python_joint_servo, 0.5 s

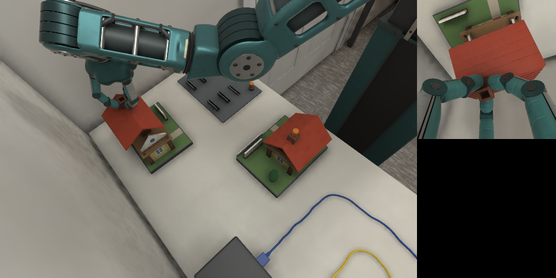R joints 32 43 70 -37 -110 -88, 512 -327 1019, 19 -3 -98, 70 71 11, 14, tips 0 -14 150, 10 6 150, -18 10 152. Torso joints 771. Base. Camera 493 116 1464, -17 -46 -87, -83 55 -13
arm.servo_j([0.552, 0.758, 1.223, -0.645, -1.913, -1.529])
arm.gripper.move(0.014)
arm.move_thumb(0.000, -0.014, 0.150)
arm.move_index(0.010, 0.006, 0.150)
arm.move_middle(-0.018, 0.010, 0.152)
torso.move(0.771)
base.move(0.000, 0.000, 0.000)

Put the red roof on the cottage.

arm.servo_j([0.556, 0.895, 0.770, -0.611, -1.791, -1.443])
arm.gripper.move(0.000)
arm.move_thumb(-0.002, 0.006, 0.138)
arm.move_index(-0.009, 0.002, 0.140)
arm.move_middle(0.013, -0.013, 0.126)
base.move(0.000, 0.000, 0.001)
